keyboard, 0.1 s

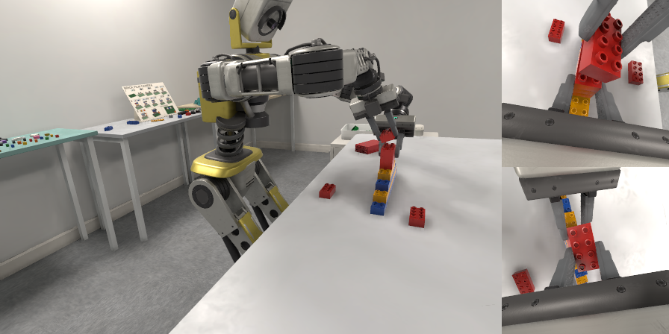R 359 199 821, 43 90 6, 81 -36 -47, 31. L 381 262 847, -39 64 -66, -87 -1 50, 31. Base. Camera 373, -2 31 95, 100 7 0

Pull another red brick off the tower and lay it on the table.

R> d8 r1 s11 i1 j2 x10 L> x10
